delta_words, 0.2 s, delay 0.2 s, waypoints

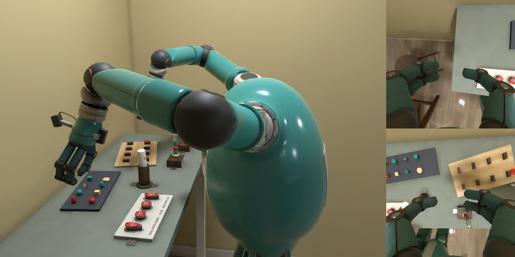R -197 367 1326, -33 94 2, 15 3 99, 45, tips 0 -32 130, 12 30 131, -12 31 130. L -270 344 731, -33 94 -9, 15 14 98, 40, tips 0 29 129, 12 -28 131, -12 -28 131. Base. Camera 577, 0 30 95, 100 1 0

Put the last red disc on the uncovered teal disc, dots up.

R left 2 tipaway 0 open 1t500499500i500500500m500501500 L away 1 open 1t500500500i500500500m500500500
